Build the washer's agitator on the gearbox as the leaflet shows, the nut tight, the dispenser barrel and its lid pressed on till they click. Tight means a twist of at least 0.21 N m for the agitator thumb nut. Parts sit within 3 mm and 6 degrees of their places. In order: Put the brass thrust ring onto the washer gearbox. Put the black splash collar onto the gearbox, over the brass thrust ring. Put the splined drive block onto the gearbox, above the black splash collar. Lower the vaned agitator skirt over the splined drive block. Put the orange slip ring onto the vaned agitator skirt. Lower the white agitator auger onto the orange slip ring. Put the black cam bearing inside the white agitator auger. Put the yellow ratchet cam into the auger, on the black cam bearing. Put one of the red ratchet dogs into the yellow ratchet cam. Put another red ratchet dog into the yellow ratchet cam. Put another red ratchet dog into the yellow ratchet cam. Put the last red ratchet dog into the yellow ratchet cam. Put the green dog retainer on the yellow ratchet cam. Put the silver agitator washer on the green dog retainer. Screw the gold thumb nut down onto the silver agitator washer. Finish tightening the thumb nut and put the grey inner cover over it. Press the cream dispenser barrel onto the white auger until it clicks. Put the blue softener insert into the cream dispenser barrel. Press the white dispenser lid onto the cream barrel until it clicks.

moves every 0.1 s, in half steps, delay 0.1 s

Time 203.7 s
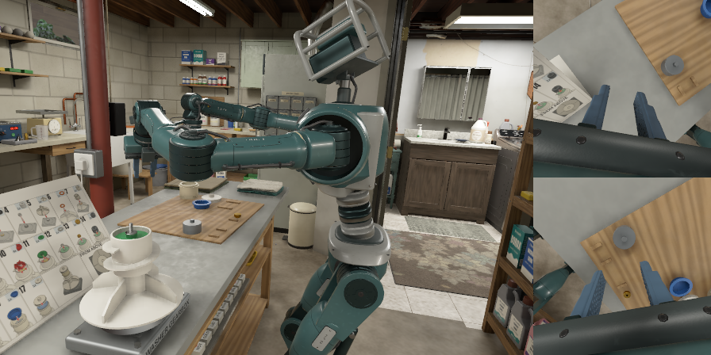C512 R437560554500600500416500554047e495518600 L411559504477586545589500546034e463526417

R560564569 L545558600
R561566572 L545558600
R563568573 L545560600
R563568573 L544560601500498500500
R561566572500498500500 L544560601
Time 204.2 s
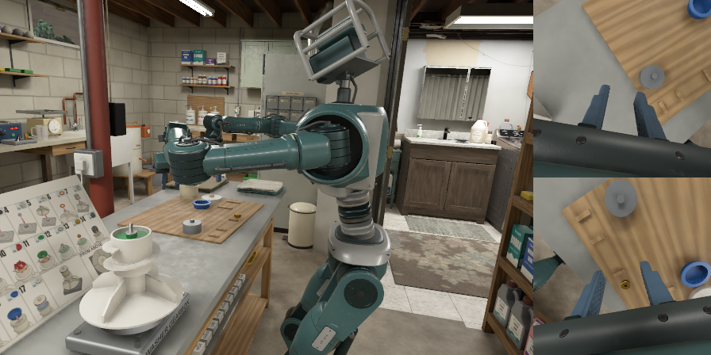C512 R456581576500600500415500553047e513527619 L425577535477587544588500547034e459533436

R562566570 L545560600
R562566570 L541568591
R560568569 L533574574
R551574560 L521570544
R540578546 L508556515
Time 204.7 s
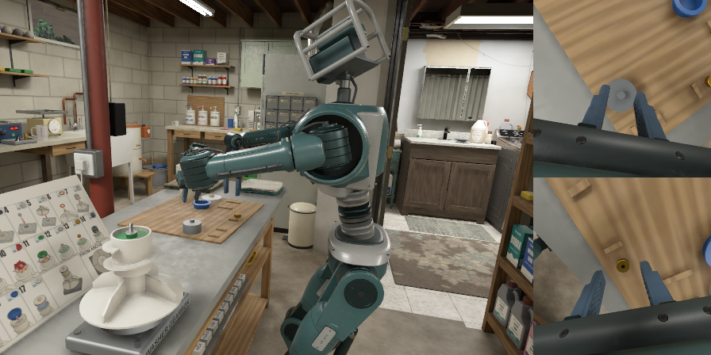C512 R471600594500600500415500553047e534532630 L433595554477587544588500547034e461542456

R524570525 L499532502
R509552509 L498510499
R502528501
hold
L500500500
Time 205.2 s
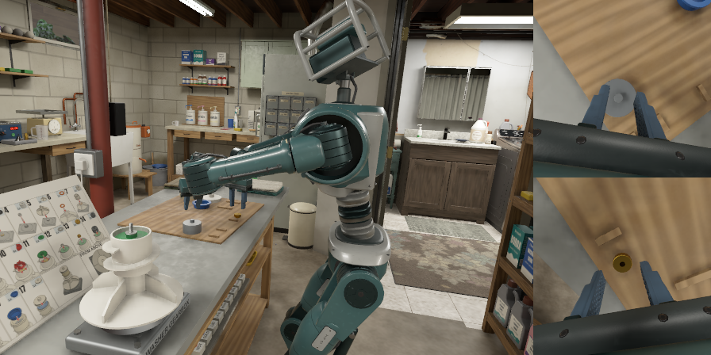C512 R473609596500600500415500553047e537536630 L433598554477587544588500547034e461545456

hold
hold
hold
R498500499 L501500498
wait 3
R503516504 L499518502499500502500
